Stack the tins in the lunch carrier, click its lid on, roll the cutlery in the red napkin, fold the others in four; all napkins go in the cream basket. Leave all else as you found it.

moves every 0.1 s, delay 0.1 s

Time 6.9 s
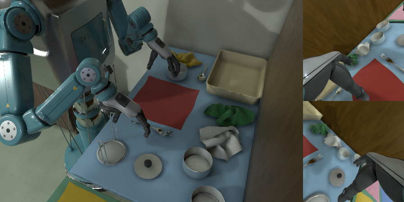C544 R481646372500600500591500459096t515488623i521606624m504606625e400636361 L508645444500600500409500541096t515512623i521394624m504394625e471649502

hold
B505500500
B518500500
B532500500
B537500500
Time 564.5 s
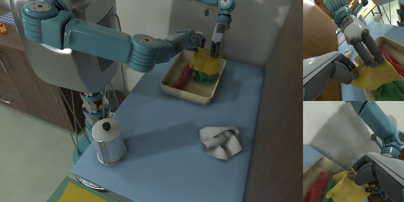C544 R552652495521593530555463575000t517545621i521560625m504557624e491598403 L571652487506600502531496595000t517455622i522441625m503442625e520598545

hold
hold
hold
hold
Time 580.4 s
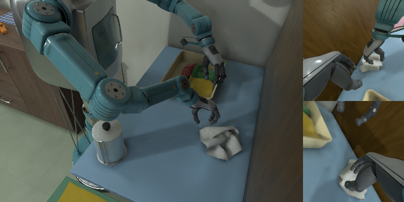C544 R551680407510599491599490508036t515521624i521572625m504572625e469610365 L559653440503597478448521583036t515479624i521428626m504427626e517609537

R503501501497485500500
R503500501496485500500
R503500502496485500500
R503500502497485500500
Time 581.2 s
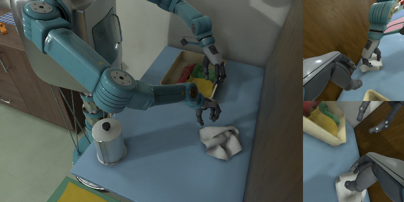C544 R554680408515598487585494552035t515522624i521572625m504571625e474602364 L560653440504597478448521583036t515479624i521428626m504427626e517609537

R503501501496485500500
R503500501496485500500e511484509
R503500500497485500500e507493507
R503501501497485500500i500499500
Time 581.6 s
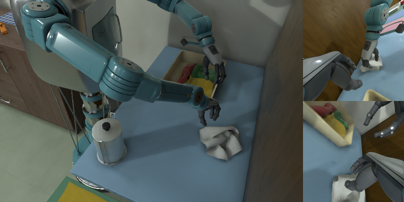C544 R556680409519597485571497570035t515522624i521572625m504571625e479595368 L560653440504597478448521583036t515479624i521428626m504427626e517609537

R503503501497484500500
R502506501497484499500
R501508500497484498500
R500510499498486497500
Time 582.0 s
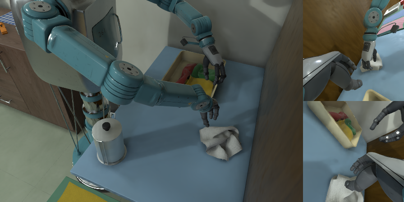C544 R557682409523596486554500584034t515522624i521571625m504571625e478599370 L560653440503597478448521583036t515479624i521428626m504427626e517609537

R500511500499488497500
R500511500499491498500
R500511500499494499500
R500510500
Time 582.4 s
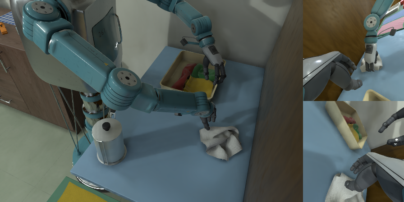C544 R558687409528595488539500592034t515522624i521571625m504571625e477608373 L560653440504597478448521583036t515479624i521428626m504427626e517609537

R500509500
R500508500
R500507500
R501505499
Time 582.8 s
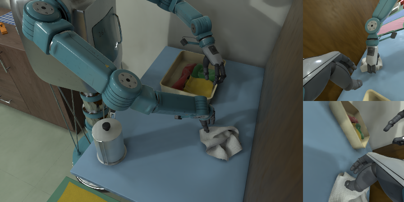C544 R557691409528595488538500592034t515522624i521571625m504571625e477611375 L560653440504597478448521583036t515479624i521428626m504427626e517609537

hold
R500501500
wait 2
Rt500501500i500499500m500499500
R500500499t501508499i500495499m500497499
R499501499t500504500i500497500m500497500
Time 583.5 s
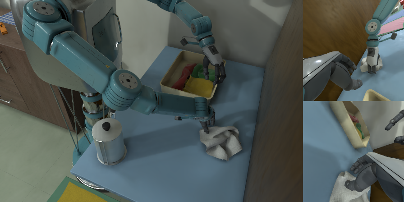C544 R558691409528595488538500592033t515523624i521571625m504571625e477612376 L560653440504597478448521583036t515479624i521428626m504427626e517609537

R499501499t500506499i500496499m500497499
R499500499t499499501i500500501m500499501
Rt500501500i500499500m500499500
R500500499t501509498i500494499m500497499
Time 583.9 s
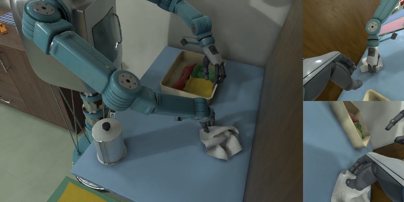C544 R557692408528595488538500592025t515528624i521567625m504568625e476612375 L560653440504597478448521583036t515479624i521428626m504427626e517609537

R500500498t500503500i500496500m500496500
Rt500502501i500497501m500496501
R499500499t499500502i500498501m500496501
R499500499t500502501i500497500m500496500
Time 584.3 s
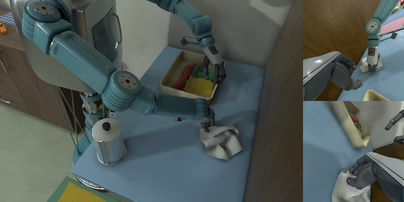C544 R557692408528595488538500592018t515531624i521563626m504564626e476612375 L560653440504597478448521583036t515479624i521428626m504427626e517609537

Rt500507498i500494498m500496498
R500500499t502518494i499487496m500493497
R500501499t503526489i499482493m501490496
R499501498t502522490i499485494
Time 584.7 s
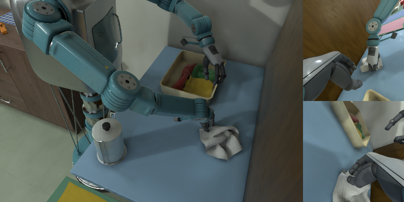C544 R557692407528595488538500592005t516538623i521557624m504559624e476612375 L560653440504597478448521583036t515479624i521428626m504427626e517609537

hold
Ri499486494m500496499
R500500499t502519492i499485494
Rt502519491m500495498
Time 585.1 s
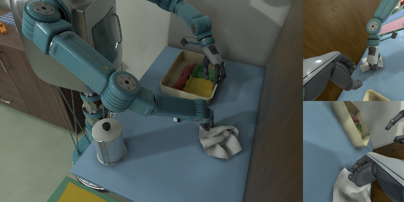C544 R557692407528595488538500592000t516542622i521555624m505554623e476612374 L560653440504597478448521583036t515479624i521428626m504427626e517609537

Rt502520491i499484493
Ri499483493m500494498
hold
Rt502520491
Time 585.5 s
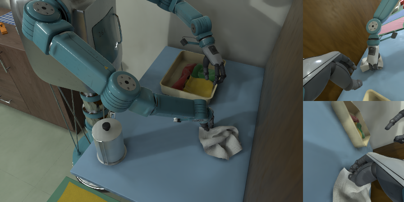C544 R557692407528595488538500592000t516543622i525554624m504553623e476612374 L560653440504597478448521583036t515479624i521428626m504427626e517609537

Rt502521490m500494497
Ri494486494
Rm501493497
hold
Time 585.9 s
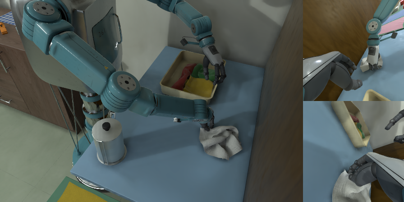C544 R557692407528595488538500592000t513544622i523553624m504553624e476612374 L560653440504597478448521583036t515479624i521428626m504427626e517609537

Ri497484492m501493497
Rt505521491
hold
R500498500t505521490i496485493 L500499501500500501500
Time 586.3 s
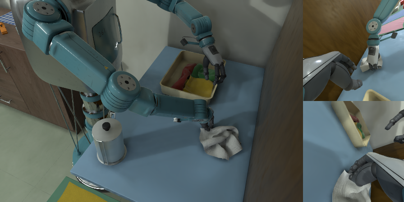C544 R557692407528595488538500592000t514544622i524552624m505554624e476612374 L560653440504597478448521583036t515479624i521428626m504427626e517609537

R500496500t505522490m500492496
R500492499501501500500i497484492 L500498503499499502500
R499489499502502501500t507521490i501482492 L500498504499499503500
R499485499502502502500t507522490m501490495e501487490 L500498505499498504500
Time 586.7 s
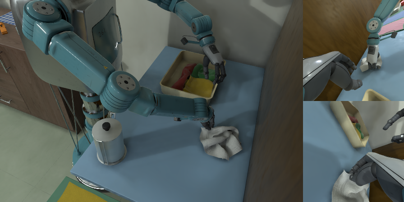C544 R557689406528595489540499592000t513545622i524551624m504555625e475610372 L559653441501597477447520582036t515479624i521428626m504427626e517609538

R500483498502502502500i495485493 L500497506498498504500
R500482498502502502500 L500497506498498504500
R499482498502502502500 L500497506498498504500
R499479498503504502500i494490495m500489495 L499497505497498505500
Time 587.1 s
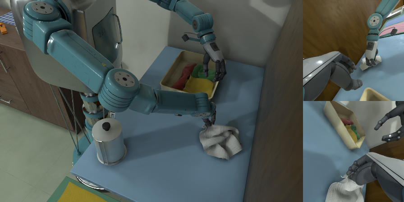C544 R556682406525596491542498591000t513545622i526547623m504555625e475606369 L559651443496597475444519580036t515479624i521428626m504427626e517609540

R498476497505506502500 L498497505496498507500
R498470496506509503500 L498497504494497509500
R497466495507511503500t506521490i494490495e493475482 L498497503493496510500
R497463495508513503500e493472482 L497497502492496511500
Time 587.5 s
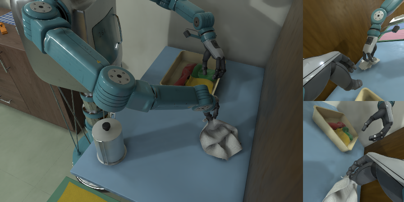C544 R555669404520598496554492584000t512546622i526547623m503554625e473596361 L558650445485593466437518576036t515479624i521428626m504427626e516610543

R496462495508513504500e493473484 L497496502492496511500
R496462494508513504500e491474485 L497497502492496512500
R496462494509513504500e490474486 L498497502492495512500
R496463494509514504500e490475488 L497497502492495511500
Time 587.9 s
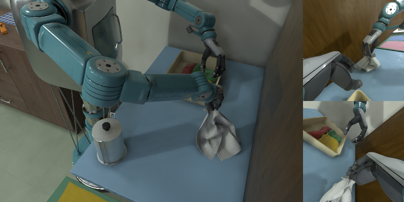C544 R553652402515599505570486570000t512546622i526546623m503555625e469584354 L556648445472584454430515570036t515479624i521428626m504427626e514612545

R496463495508514504500 L497497502492496511500
R496462495508513504500m502489495 L497497502492496511500
R495463494508513503500 L497498501492496511500
R495464495508513501500 L496497499492496510500
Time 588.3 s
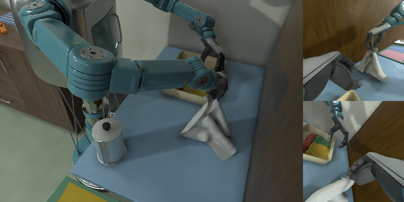C544 R552638400512598513582483555000t512546622i526546623m503555625e466577351 L555646445464575444424512564036t515479624i521428626m504427626e512614547

R495465495508513500500e484476491 L495496498492495509500t500501500i500499500
R495465495509513499500e484476492 L495496497492495508500
R495466496509513498500e483479493 L496495496491495507500m500499500
R494466496508513498500 L495495494491495507500
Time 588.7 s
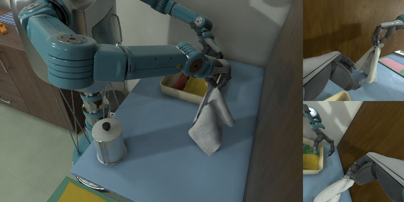C544 R549621398517596523591475533000t512546622i526546623m503555625e457565346 L552644444459560431418509556037t515479624i521427626m504427626e509618549

R494467496508513498500 L494496494492495507500
R494467496508514498500 L495495494492495507500
R494467497508514498500 L495495495491495507500t500501500i500499500
R495466496508513497500 L494496495491495507500
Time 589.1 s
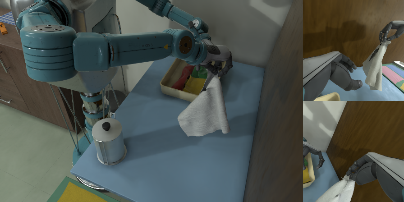C544 R547609397525593529594470514000t512546622i526547623m503554625e451560344 L550642441459549423414507550038t515479624i521427626m504426626e507621549

R495467496508513497500 L495496494492496507500
R495470497508512498500 L495496494493496506500
R496475497506510498500 L496497496494496505500
R497482498504507498500 L497498497495497504500
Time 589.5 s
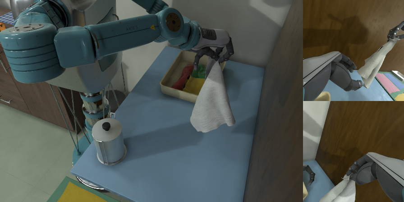C544 R545594396535587534594466492000t512546622i526547623m503555625e444558342 L548639438461534415410503543039t515480624i521426626m504426626e504625549

R498489499503504499500 L498499498
R499495499 L499499499498500501500
hold
L500500500500500500500
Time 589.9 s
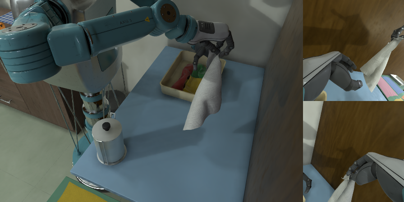C544 R545591395537586535593465488000t512546622i526547623m503555625e443558341 L548639438461530413409503542039t515480624i521426626m504426626e503626549

hold
R500500500500501500500
hold
R500500501500500500500
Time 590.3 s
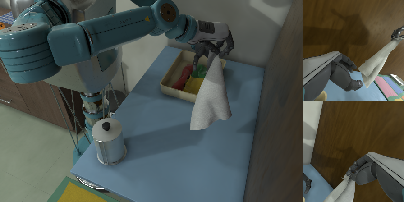C544 R545591395537586535593465487000t512546622i526547623m503555625e443558341 L548639438461531413409503542039t515480624i521426626m504426626e503626549

Re500496501
hold
R500500500
hold
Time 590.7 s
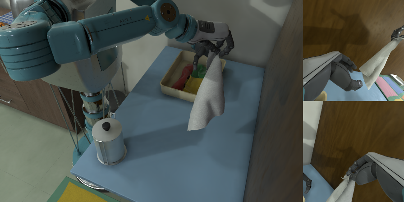C544 R545591396537586535593465487000t512546622i526547623m503555625e443557342 L548639438461531413409503542039t515480624i521426626m504426626e503626549

hold
hold
hold
hold
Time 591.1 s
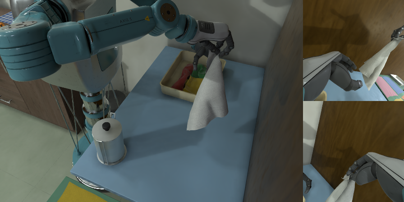C544 R545591396537586535593465487000t512546622i526547623m503555625e443557342 L548639438461531413409503542039t515480624i521426626m504426626e503626549

hold
hold
hold
hold
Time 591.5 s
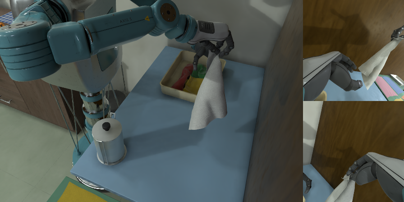C544 R545591395537586535593465487000t512546622i526547623m503555625e443557342 L548639438461531413409503542039t515480624i521426626m504426626e503626549

hold
hold
hold
hold
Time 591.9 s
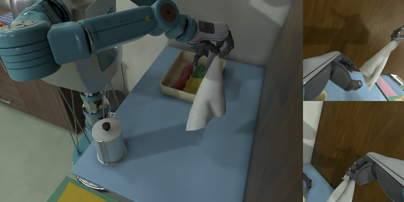C544 R545591395537586535593465487000t512546622i526547623m503555625e443557342 L548639438461531413409503542039t515480624i521426626m504426626e503626549

hold
hold
hold
hold
